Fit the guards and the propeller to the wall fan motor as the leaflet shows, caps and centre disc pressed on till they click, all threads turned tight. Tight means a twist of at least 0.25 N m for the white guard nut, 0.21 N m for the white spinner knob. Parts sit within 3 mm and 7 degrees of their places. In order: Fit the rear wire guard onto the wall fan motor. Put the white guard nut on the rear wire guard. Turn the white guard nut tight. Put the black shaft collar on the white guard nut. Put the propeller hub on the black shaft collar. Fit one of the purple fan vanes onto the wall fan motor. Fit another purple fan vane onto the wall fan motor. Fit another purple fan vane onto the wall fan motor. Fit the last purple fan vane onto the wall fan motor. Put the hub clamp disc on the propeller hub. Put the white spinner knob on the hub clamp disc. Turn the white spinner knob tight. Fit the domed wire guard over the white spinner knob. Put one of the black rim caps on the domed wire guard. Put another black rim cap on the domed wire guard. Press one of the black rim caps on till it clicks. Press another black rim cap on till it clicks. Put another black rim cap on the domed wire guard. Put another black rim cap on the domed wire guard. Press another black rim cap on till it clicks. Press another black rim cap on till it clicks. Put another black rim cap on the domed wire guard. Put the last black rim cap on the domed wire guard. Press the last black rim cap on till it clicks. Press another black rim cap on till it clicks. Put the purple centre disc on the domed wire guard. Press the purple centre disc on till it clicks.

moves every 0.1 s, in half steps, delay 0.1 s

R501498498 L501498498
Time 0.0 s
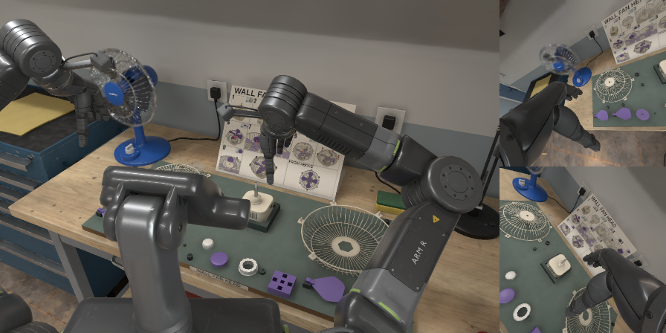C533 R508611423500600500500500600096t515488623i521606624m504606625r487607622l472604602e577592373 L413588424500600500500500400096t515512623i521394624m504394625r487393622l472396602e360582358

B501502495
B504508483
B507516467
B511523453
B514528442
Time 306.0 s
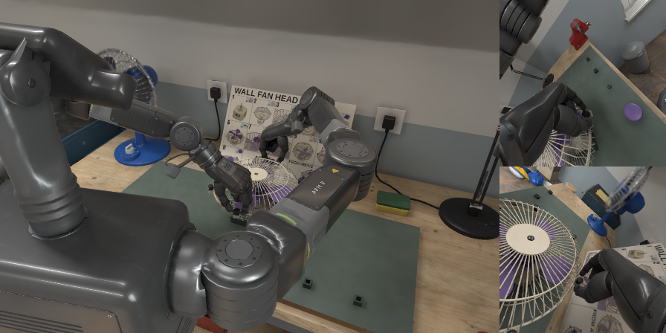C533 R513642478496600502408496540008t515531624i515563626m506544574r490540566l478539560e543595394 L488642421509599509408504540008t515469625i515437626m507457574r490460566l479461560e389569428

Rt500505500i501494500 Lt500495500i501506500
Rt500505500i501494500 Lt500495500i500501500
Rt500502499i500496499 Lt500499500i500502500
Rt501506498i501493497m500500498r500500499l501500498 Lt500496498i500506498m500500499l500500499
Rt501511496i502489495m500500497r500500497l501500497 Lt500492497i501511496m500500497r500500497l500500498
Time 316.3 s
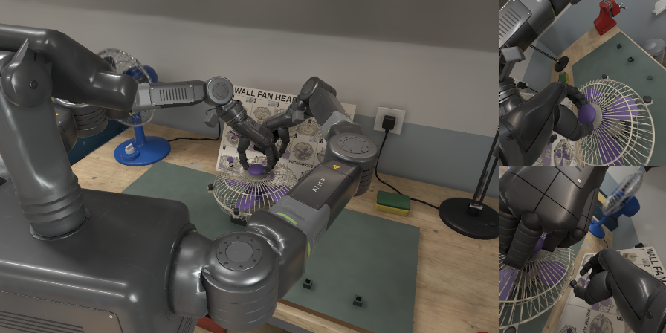C533 R513636478496600502408496540013t515527624i515566626m507544575r491540566l479539560e543592394 L501631450500600501403499523038t515481624i524428625m506428625r490457556l478459551e406579428

Le504506500
hold
L497498496
Lt501487498i500507499l500499500
L496498498
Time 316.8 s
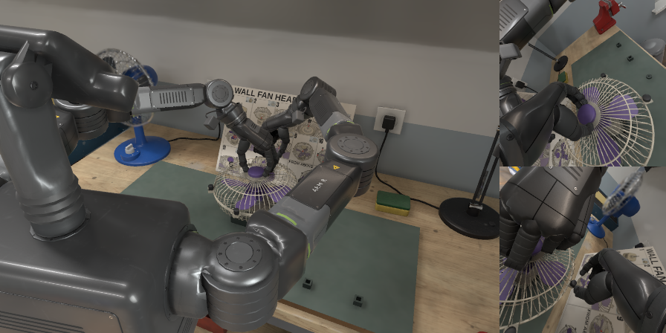C533 R513636478496600502408496540013t515527624i515566626m507544575r491540566l479539560e543592394 L501632450500600501403499523038t515481624i524428625m506428625r490457556l478459551e406580428

L496500498t501490498i499505499m500504499e504510502
Lt500497500i499502500m500502500l500501500e505512503
Lt500501500i499499500m500499500
Lt500501500i500498500m500499500
Lt500502500i500498500m500498500
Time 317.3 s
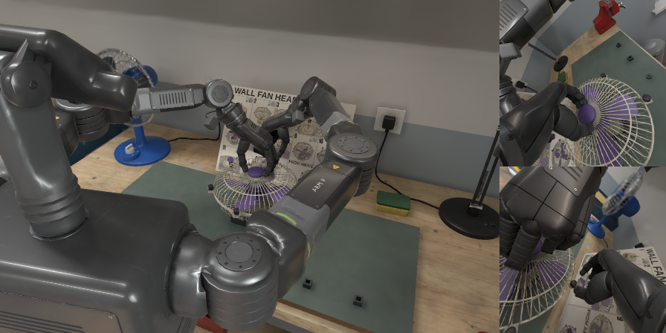C533 R513636478496600502408496540013t515527624i515566626m507544575r491540566l479539560e543592394 L500633450500600501403500523040t515482624i523427626m506427625r490457556l478459551e406581428

Lt500502500i500498500m500497500
Lt500506500i500494500m500493500r500501501l501500501
Lt500504500i500494500m500491500r500500503l501501503
Lm500491500r500501504
Lm500495500r500503504l500501506
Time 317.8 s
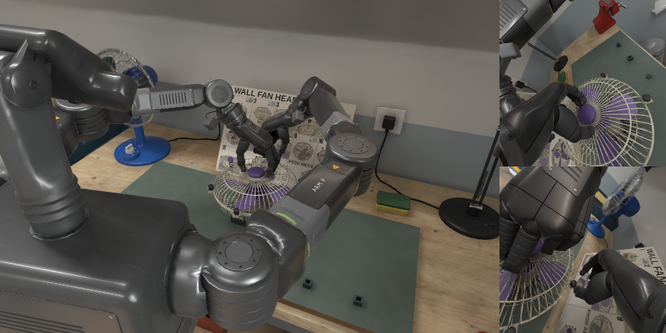C533 R513636478496600502408496540013t515527624i515566626m507544575r491540566l479539560e543592394 L500633450500600501403499523052t515487624i524420626m506420625r490457558l478460553e406581428

Lm500500501r500502506
Lm500502500l500500503
Lr500500504l500500502
hold
L496494498
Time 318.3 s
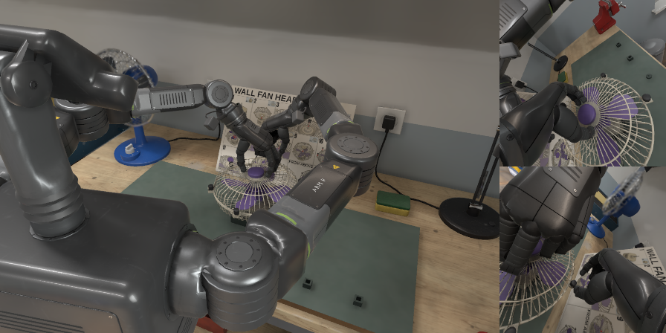C533 R513636478496600502408496540013t515527624i515566626m507544575r491540566l479539560e543592394 L500633450500600501403499523054t515487624i524420626m506419625r490460565l478460558e406581428

L492482498r500500501l501500501
L485470499
L467478504
L454492509
L461504508
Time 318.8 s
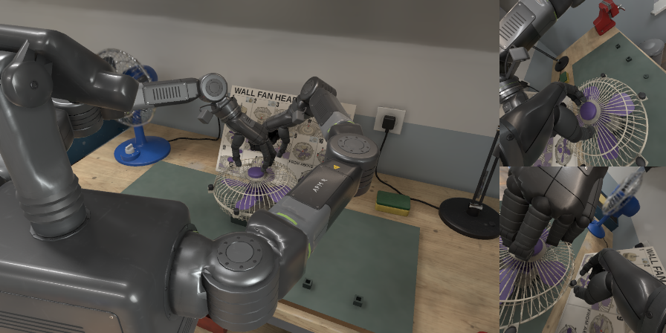C533 R513636478496600502408496540013t515527624i515566626m507544575r491540566l479539560e543592394 L495629451500600501403500523053t515487624i524420626m506419625r490460566l479461559e400579429

L477510502
L489512499
L496510498
L496516498
L496520498
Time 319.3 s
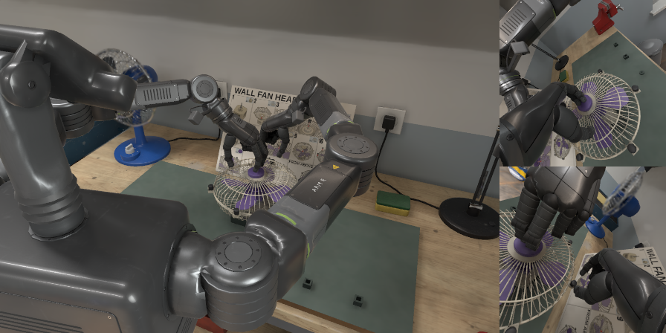C533 R513635478496600502408496540013t515527624i515566626m507544575r491540566l479539560e543592394 L492630452501600501403501523053t515487624i523419625m506419625r490460566l479461559e398580430

L496522500m500500501
L496526500
hold
Lm500499501
L495510497
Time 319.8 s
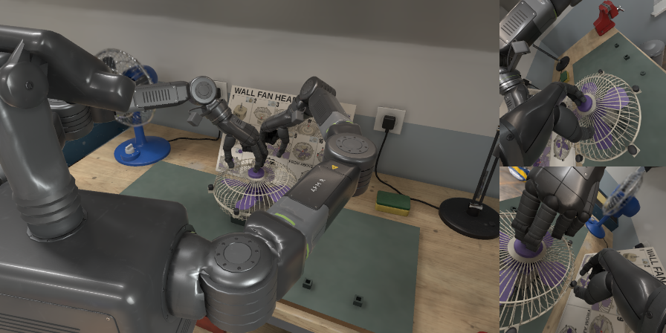C533 R513635478496600502408496540013t515527624i515566626m507544575r491540566l479539560e543592395 L492630452503600500403503523053t515487624i523420625m506420625r490460566l479461559e397582430

L496498498e511486496
L512492494500500504500i501500500
L525488490
L534492485500500500500t501495500i500502500m500503500r500500499
L535500488501500498500t501490499i499505500m500505499r500500497l500500498
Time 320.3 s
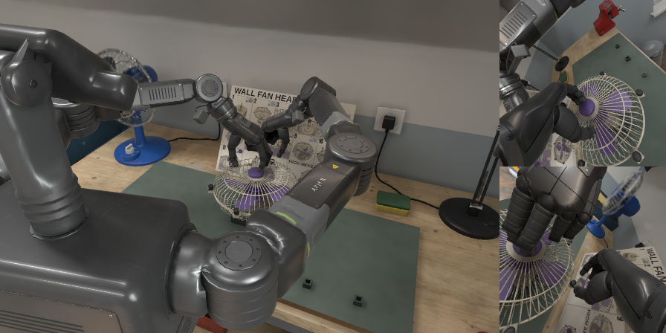C533 R513636478496600502408496540013t515527624i515566626m507544575r491540566l479539560e543592394 L496629451501600500403501523054t515487624i524419625m506419626r490460566l479461559e400580429

L520514492t500499500i500501500m500501500r499500500l500500501
L504520497t500503500i500499500m500499500r500500501
L496514498l500500501
L496504498
Lt500501500
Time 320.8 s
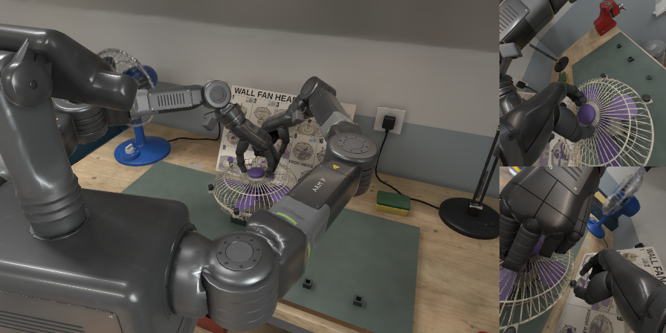C533 R513636478496600502408496540013t515527624i515566626m507544575r491540566l479539560e543592394 L500633450501600500403501523050t515486624i524420625m506420625r490460566l479461560e405583429

Lt500497500i500503500m500503500
Lt500494500i500505500m500505500
Li500505500m500505500
Lt500496500i500505500m500500499
Lt500501500i500505500
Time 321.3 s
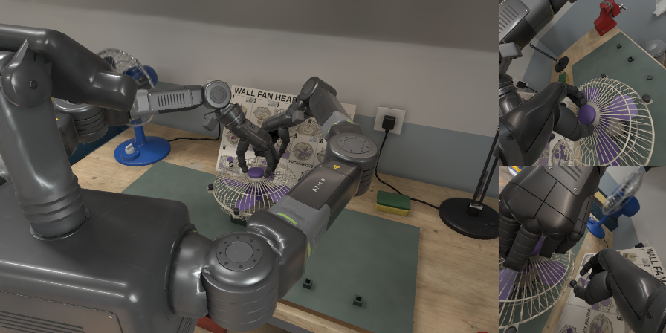C533 R513636478496600502408496540013t515527624i515566626m507544575r491540566l479539560e543592394 L500633450501600500403501523043t515482624i524425625m506423626r490460566l479461559e405583429

Li500505500
Lt500498500i500501500m500502500
Lt500492499i499503499m500504500r500500498l500500499
Lt501487498i499505499m500506499r500500497l501500497
Lt501487498i499506499m500505499
Lt501487498i499509498m500505499r500500497
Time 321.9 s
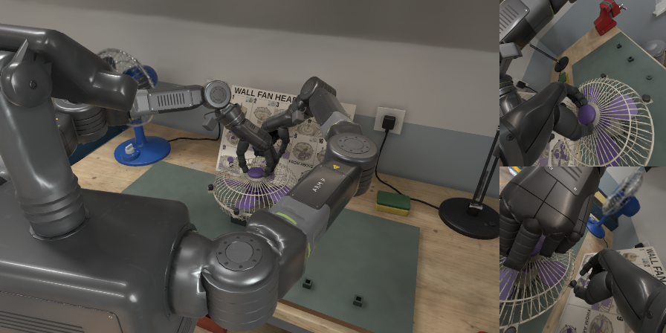C533 R513636478496600502408496540013t515527624i515566626m507544575r491540566l479539560e543592394 L500633450501600500403501523039t515480624i524427625m506426625r490460564l479460558e405583429

Lr500500497l500500498
L498496499i499510498l500500498
L498494499r500500497l500500498
Li499509499r500500497l500499498
L496494498
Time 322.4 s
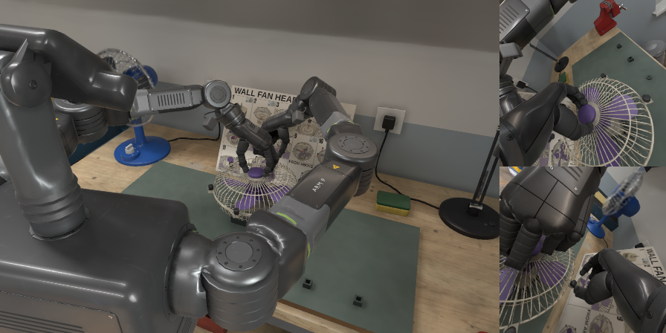C533 R513636478496600502408496540013t515527624i515566626m507544575r491540566l479539560e543592394 L500633450501600500403501523038t515480624i524427625m506427625r490460560l479460555e405583429

Lr500499498l500499498
hold
hold
Lt500489498r499499499l500499499
Lt499494499i500506499m500501500r499498500
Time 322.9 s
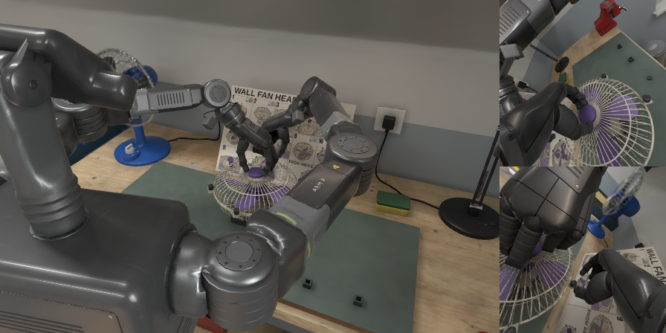C533 R513636478496600502408496540013t515527624i515566626m507544575r491540566l479539560e543592394 L500632450502600500403502523034t516478624i524429626m506429624r491459558l478459552e405582429

Lt500498499i500503499r500499500
Lt500501500i500499500m500501500r501501500l500501501
L497502496t500501500m500499500
Lt500502500i500498500m500498500r500501500
R501490489500502500500t501495500i500505500 L496492498t500502500i500497500m500497500
R506476474500504500500t501489500i500511500 L496476498t500503500i500497500m500496500
R514466453500510500500t500484500i499516500e552478452 L487462496500498500500t500505500i500494500m500495500r500500501e490474497
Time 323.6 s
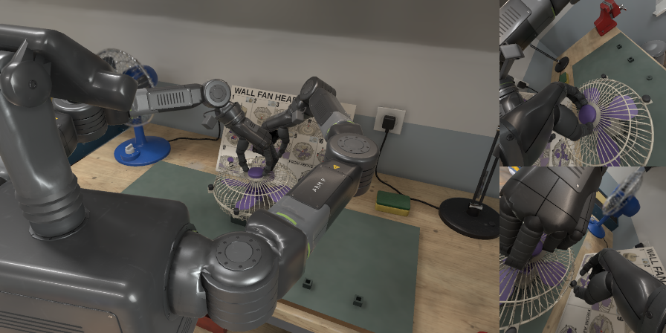C533 R513635477496600501409496541017t515525624i515569626m507544575r491540566l479539560e546591392 L500631450501600500403501523039t515480624i524426626m506426624r491459557l478459553e405581429

R520462427500516500500t500482500i500517500 L465460490500494500500t500510500i500490500m500489501r500500503l500500502e462464501
R521464410501520498500i500513500 L437464487500488500500t500514500i500486500m500485501l500500503
R522466404499522497500t500492500 L414472485500482500500m500489501r500500506l501501503
R522468404498524499500 L402478486500478500500i500495500m500495500l500500502
R524472405498526499500 L398484486500474500500r500500504l500500502e395458487
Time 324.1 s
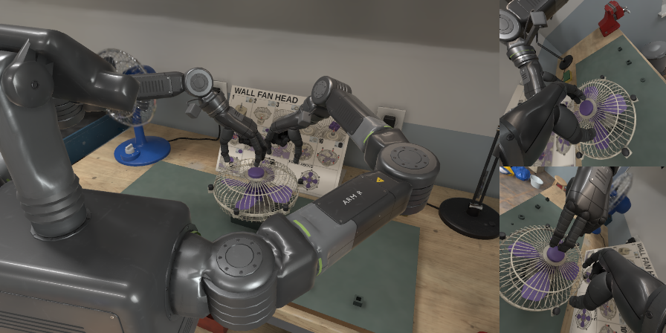C533 R519626458498600502416497554046t515505625i515589626m507544575r491540566l479539560e562587373 L489623448501600500401501515067t515493624i524412626m506411625r491460561l478460555e390573429

R526474406498526499500 L401486485499474502500l500500502e402456477
R526476404498528499500 L403488484499474502500r499500502e407464473
R527478402498528499500 L403490484499472502500l501501502e407470466
R527478402496526500500 L403490484499474502500l501501502e410474461
R526480404496526500500 L403492484499476502500e414482458
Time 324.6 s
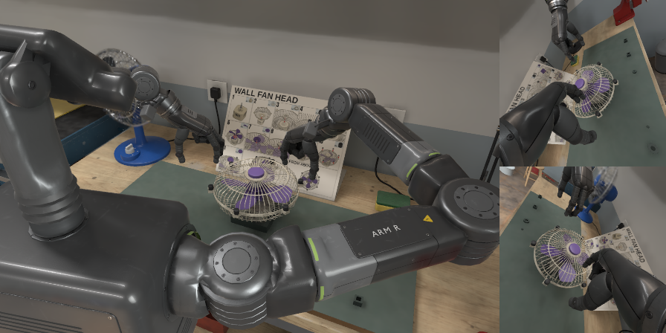C533 R527620432499600503433498574048t515504625i515589626m507544575r491540566l479539560e573586345 L462620444501600501401501489070t515496624i524411626m506411625r490460566l478460558e362563423

R526482404498526499500 L407492486499480502500e418490458
R524488405498522499500 L421494489499484502500e433498463
R526492406496520498500 L440496491499490502500e450500469
R522498422496514498500 L465498494500496500500
R517506446498510499500 L485498499500498500500
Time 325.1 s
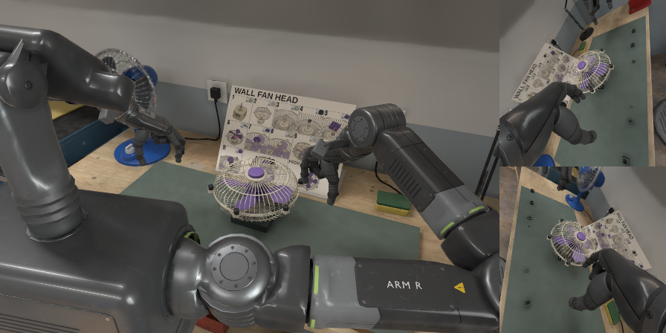C533 R534617406500600501451499587048t515504625i515589626m507544575r491540566l479539560e575593317 L440618441500600501404500472070t515496624i524411626m506411625r490460566l479461559e342561412

R509508471
hold
hold
hold
hold
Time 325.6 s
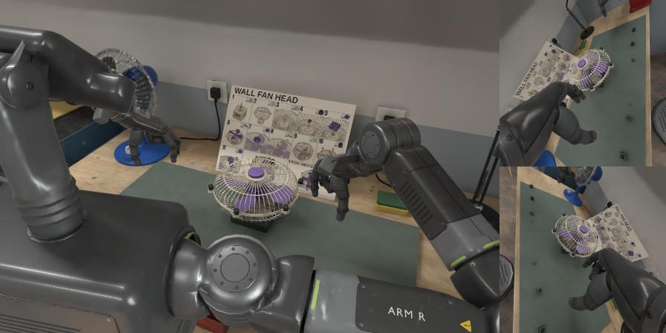C533 R537618398500600501455500589048t515504625i515589626m507544575r491540566l479539560e573596309 L438618441500600501404500471070t515496624i524411626m506411625r490460566l479461559e341561411

hold
hold
R499500502 L497500501
hold
hold
hold
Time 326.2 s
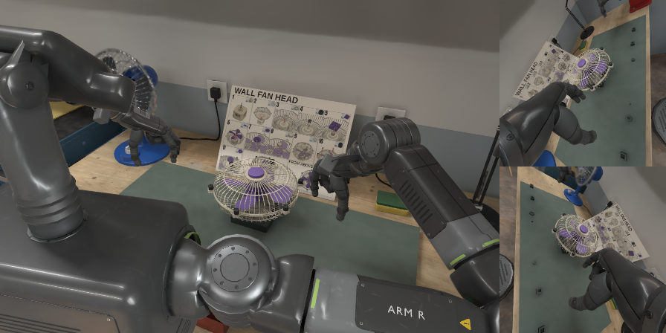C533 R537618398500600500455500589048t515504625i515589626m507544575r491540566l479539560e573596309 L438618441500600501404500471070t515496624i524411626m506411625r490460566l479461559e341561411

hold
hold
hold
hold
hold
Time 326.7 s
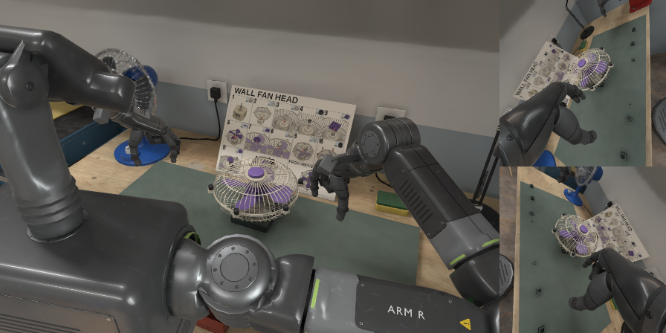C533 R537618398500600500455500589048t515504625i515589626m507544575r491540566l479539560e573596309 L438618441500600501404500471070t515496624i524411626m506411625r490460566l479461559e341561411

hold
hold
hold
hold
hold
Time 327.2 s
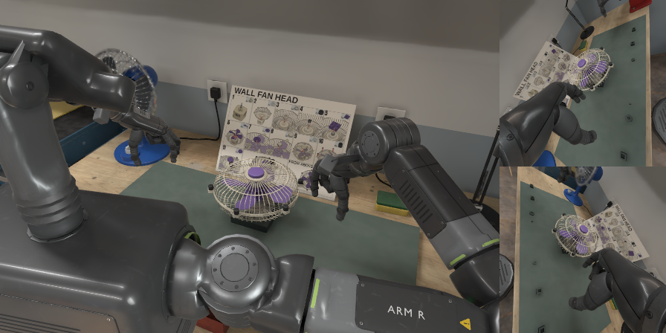C533 R537618398500600500455500589048t515504625i515589626m507544575r491540566l479539560e573596309 L438618441500600501404500471070t515496624i524411626m506411625r490460566l479461559e341561411

done
